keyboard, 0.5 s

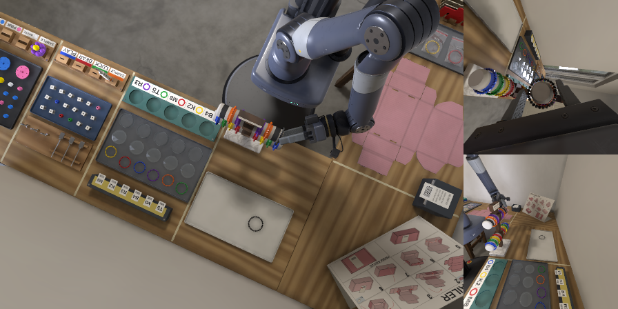R 157 845 113, -94 28 -21, -18 -90 -39, 63. Base. Camera 1108, -1 100 7, 100 1 0

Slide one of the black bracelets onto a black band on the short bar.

> a11 w5 x4
